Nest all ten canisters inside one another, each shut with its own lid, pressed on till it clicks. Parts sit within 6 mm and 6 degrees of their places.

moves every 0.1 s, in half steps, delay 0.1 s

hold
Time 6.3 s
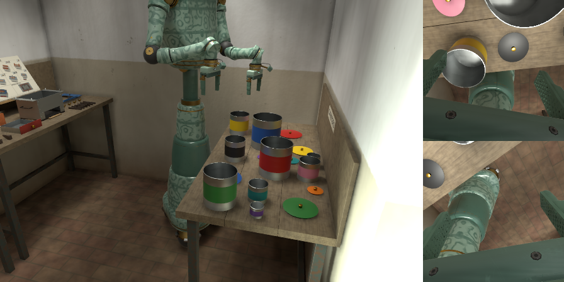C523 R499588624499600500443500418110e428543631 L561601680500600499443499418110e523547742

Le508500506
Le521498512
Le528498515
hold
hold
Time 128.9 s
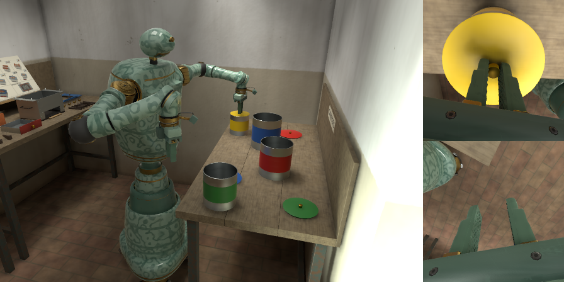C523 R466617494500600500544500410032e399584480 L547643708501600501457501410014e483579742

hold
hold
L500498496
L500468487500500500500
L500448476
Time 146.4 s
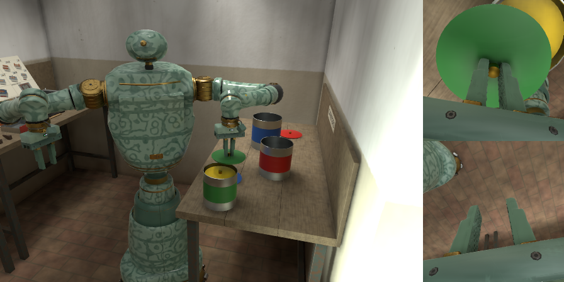C523 R363617478500600500458500409032e310584522 L519627524500600500403500476014e568576576

L472514469503500499500
L461524460
L461530460
L475530473
L488528488
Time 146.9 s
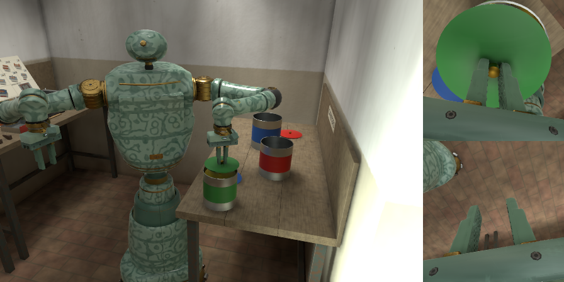C523 R363618478500600500458500409032e310584522 L511633515501600502403501476014e565578565

L496524498
L499522502
L500518500
L500518500
L500522500
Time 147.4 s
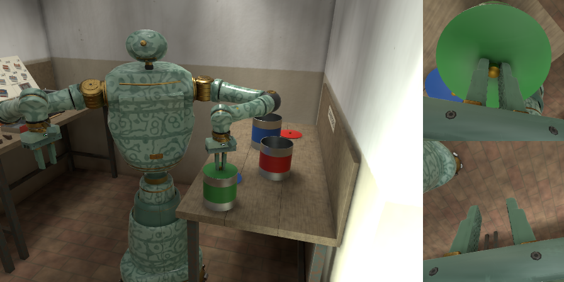C523 R363617478500600500458500409032e310584522 L510638514501600501403501476014e564582563

L500528500
L500530500
hold
hold
L503496499
L504468497
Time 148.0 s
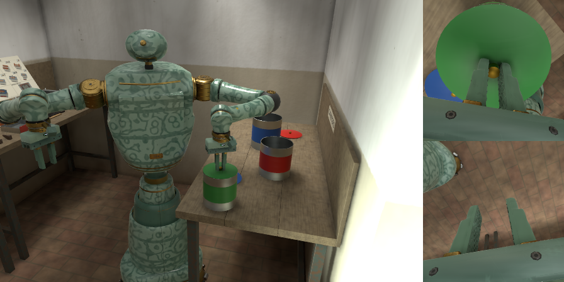C523 R363617479500600500458500409032e310584522 L510638514501600500403501476014e564582563

L507448494
L507442494
L510446493
L511450490
L512452488497500501500
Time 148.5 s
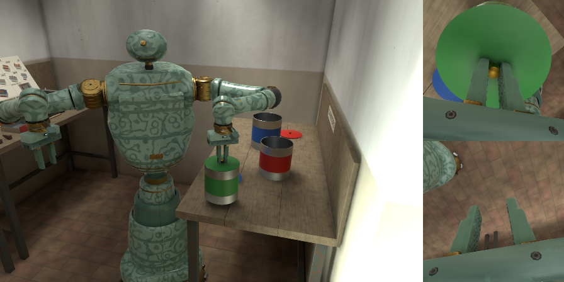C523 R363617478500600500458500409032e310584522 L512628513500600501403501476014e564576563

L511454490
L513454491
L513454491
L512456488
L512456488
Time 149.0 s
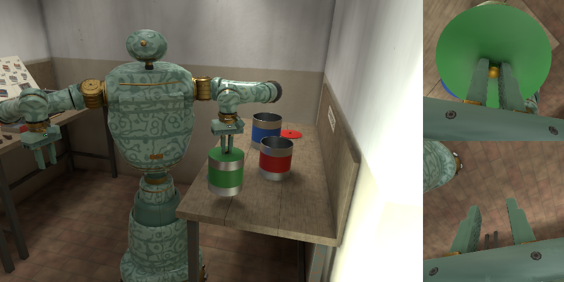C523 R363617478500600500458500409032e310584522 L516616510500600501403500476014e564569563

L513454491
L513454491
L513456491
L512456488
L512456488
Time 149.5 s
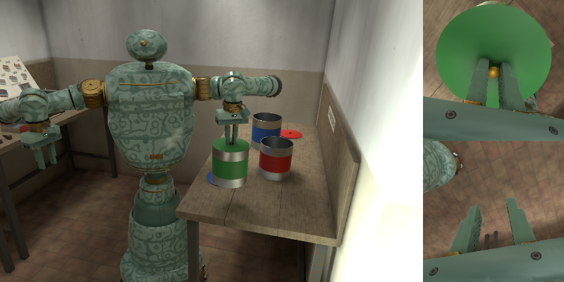C523 R363617478500600500458500409032e310584522 L520605507500600501403500476014e563564563

L511456490
L513454491
L513454491
L511456490
L511462492
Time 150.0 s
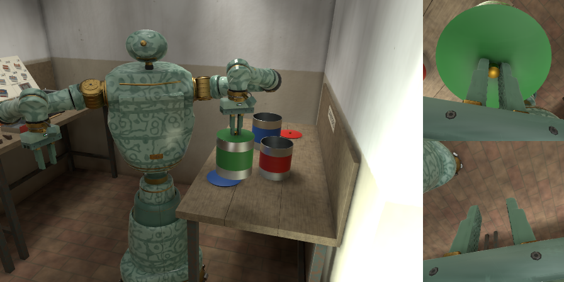C523 R363617478500600500458500409032e310584522 L523595504500600501403500476014e561559562

L507474494
hold
hold
hold
B499502503
B495507513
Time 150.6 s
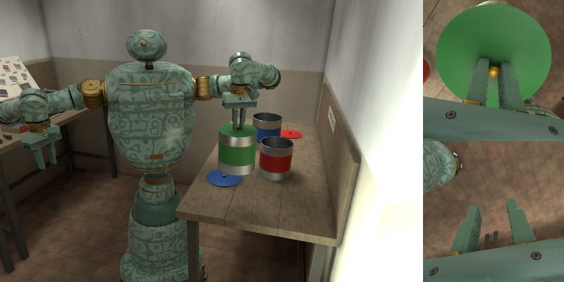C523 R363617478500600500458500409032e310584522 L525591502500600500403500476014e561556562

B488514527
B482521541
B476526553
B472531562
B469534569
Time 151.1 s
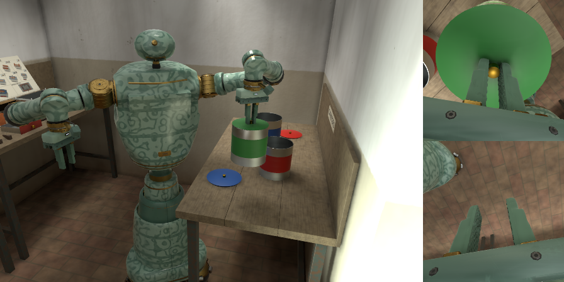C523 R383618480500600500469500405032e325584518 L541591522500600500406500465014e569556586

B467536573
B467536574
B468535571
B471532566
B474529558
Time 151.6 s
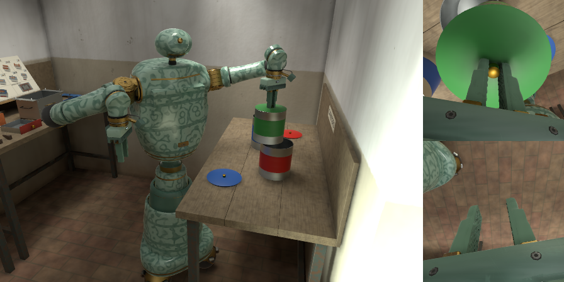C523 R427617494500600500494500400032e361584515 L568591576500600500419500442014e579556645

B479524547
B485517534
B492510520
hold
hold
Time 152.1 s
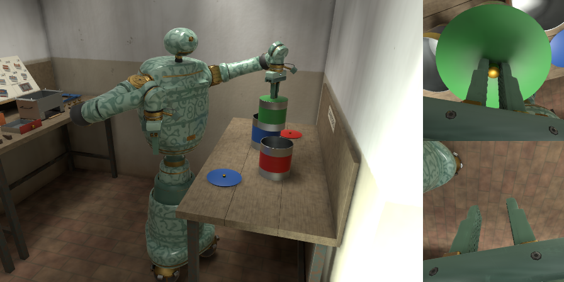C523 R451617508500600500510500401032e382584518 L577591611500600500429500430014e577556680

hold
hold
hold
hold
hold
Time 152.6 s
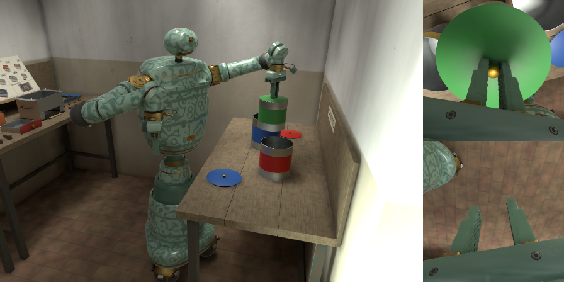C523 R451617508500600500510500401032e382584518 L577591611500600500429500430014e577556680

hold
hold
L499496478
L501496452
L500496429
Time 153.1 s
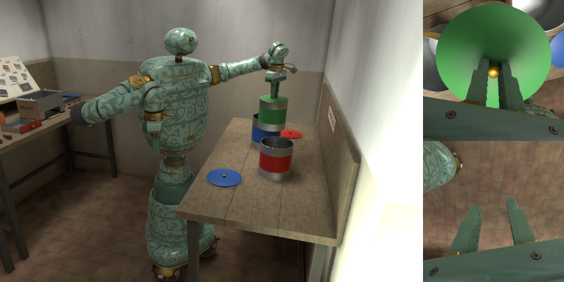C523 R451617508500600500510500401032e382584518 L577591609500600500429500430014e578556678

L500498416
L500498411
L501500412
L501504419
L500510429
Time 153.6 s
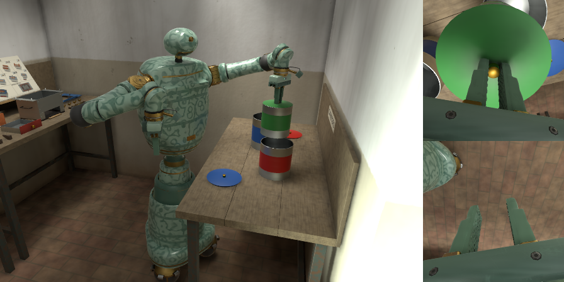C523 R451617508500600500510500401032e382584518 L578592587500600500429500430014e576555658

L500514453
L500520476
L499520493
L498522499
L497522501
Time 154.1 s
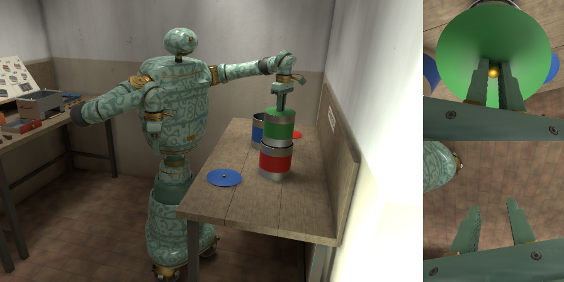C523 R451617508500600500510500401032e382584518 L578597576500600500429500430014e573558647

L497522501e504522500
L499522502
L499526502
L499528502
L498530504
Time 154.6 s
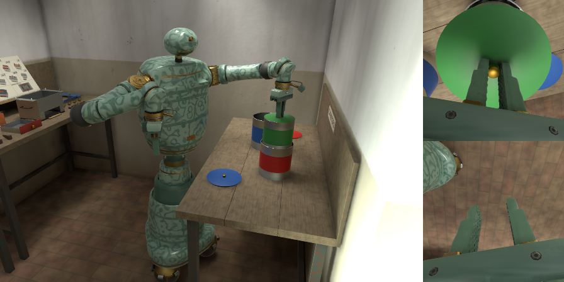C523 R450617507500600500510500401032e382584518 L578605576500600500429500430014e575564647

L498530504
L497530501
L497530501
L497530501
L499530502
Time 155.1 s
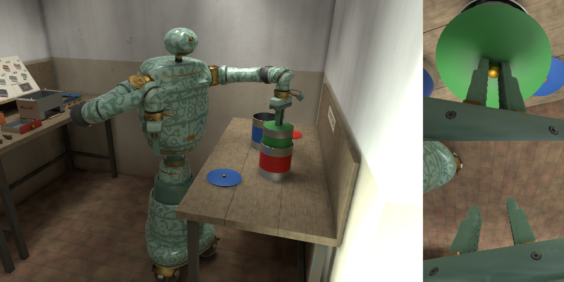C523 R450618507500600500510500401032e382584518 L578615576500600500429500430014e576571648

L499530502
L499530502
L499528502
L499528502
L497530501
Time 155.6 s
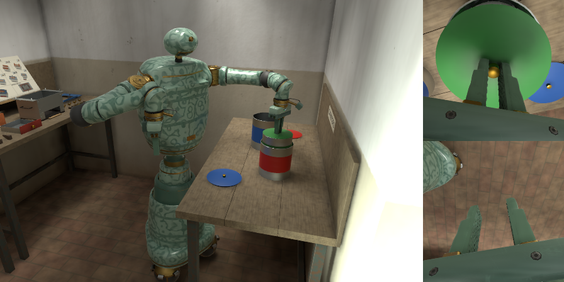C523 R451617507500600500510500401032e382584518 L578625576500600500429500430014e576576649

L499530502
L499530502
L499530502
L496528503
L496524503
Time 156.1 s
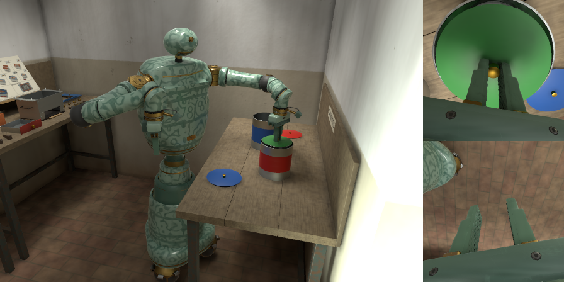C523 R451617507500600500510500401032e382584518 L578634576500600500429500430014e576581649

L499518502
hold
L499500502
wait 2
L499496502
L499492502
hold
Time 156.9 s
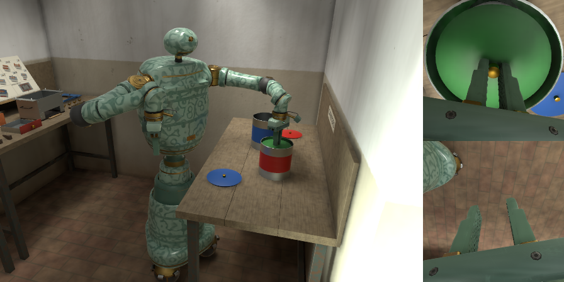C523 R450618507500600500510500401032e382584518 L578638576500600500429500430014e576583649

L500496500500500500510
L500496500500500500506
hold
hold
L499496502
